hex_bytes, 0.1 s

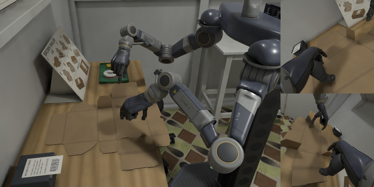R -86 558 1032, -10 98 -15, -21 -17 -96, 48, tips 15 4 124, 15 90 125, 6 44 74, -10 40 66, -21 39 60. L -28 603 782, -10 98 16, 99 9 6, 48, tips 15 -4 124, 15 -90 125, 6 -44 74, -10 -41 66, -21 -39 59. Base. Camera 678, 0 53 85, 100 0 0

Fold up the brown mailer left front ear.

81785A7EC8038038DF7D68008008008008008008008008008008008008008008007D684E7D181D80B8D1810800800800800800800800800800800800800800800800800800800
